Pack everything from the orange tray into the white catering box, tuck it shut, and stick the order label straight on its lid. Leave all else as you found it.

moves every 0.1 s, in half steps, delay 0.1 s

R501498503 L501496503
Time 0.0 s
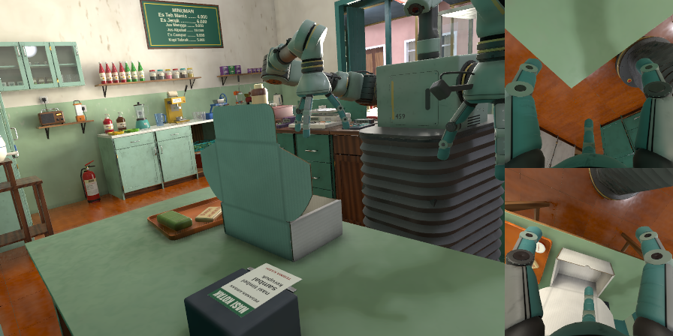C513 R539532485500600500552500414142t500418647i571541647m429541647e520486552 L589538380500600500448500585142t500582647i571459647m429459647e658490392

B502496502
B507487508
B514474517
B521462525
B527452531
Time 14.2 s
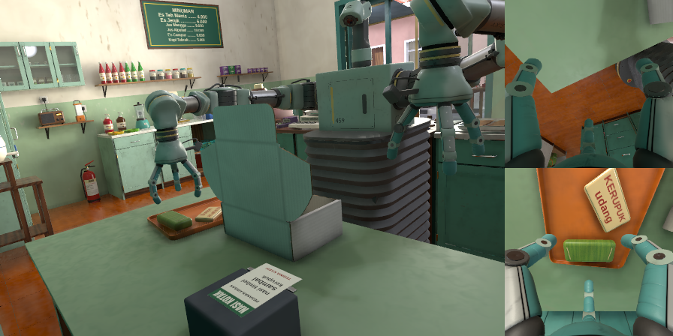C513 R437566479501600500519500402106t500439647i552531647m448530647e474508540 L574538394500600500432500573142t500582647i571459647m429459647e640490420

R500500500
hold
hold
hold
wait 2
R505498504
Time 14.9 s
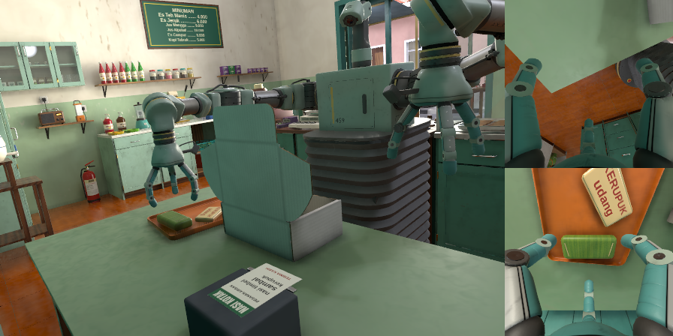C513 R435567477500600500518500402106t500439647i552531647m448531647e476509536 L575538394500600500432500573142t500582647i571459647m429459647e640490420

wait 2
R505520504t500508500i496497500m504497500
R504540506
R506558507i496497500m504497500
R504560506t500501500i496498500m504498500
R504552506i495498500m504498500
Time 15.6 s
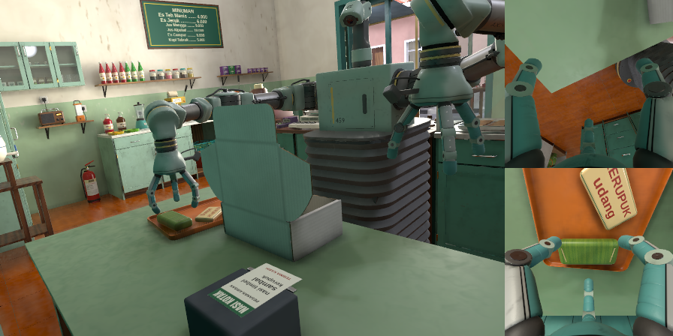C513 R436574477500600500518500402095t500447647i549528647m451528647e476512536 L575538394500600500432500573142t500582647i571459647m429459647e640490420

R502542505i495498500m504498500
R505528504t500502500i496497500m504498500
R503516503499498502500t500503500i496497500m504498500
R505508504t500504500i496497500m504498500
Rt500505500i496498500m504498500
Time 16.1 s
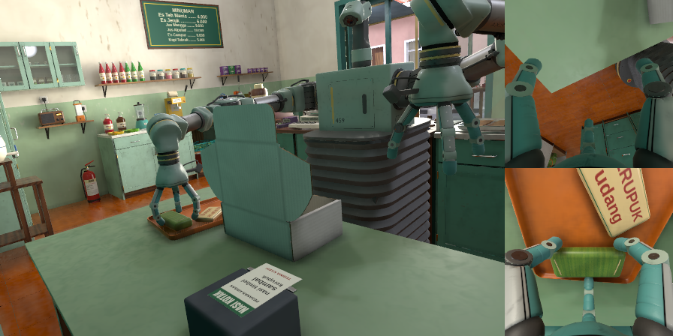C513 R436581477500600500518500402085t500448647i543524647m457525647e476517536 L575538394500600500432500573142t500582647i571459647m429459647e640490420

R501498507500500500500t500505500i496498500m504497500
Rt500505500i496498500m500499500
R502496505t500505500i496498500m499500500
Rt500505500i496498500
Rt500505500i496498500
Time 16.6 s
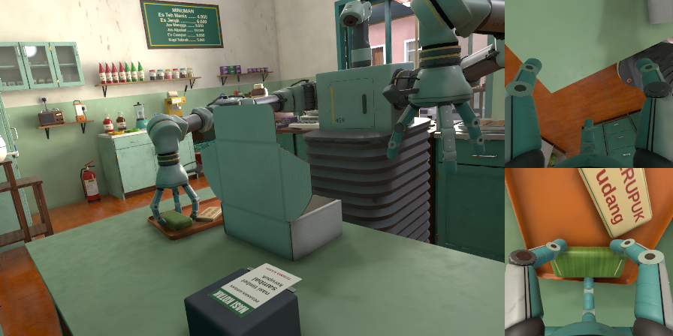C513 R436582477500600500518500402075t500455647i538522647m458524647e476517536 L575538394500600500432500573142t500582647i571459647m429459647e640490420

Rt500511500i496498500
Rt500507500i495497500
hold
Rt500500499i495497500
Rt500502500i499500500
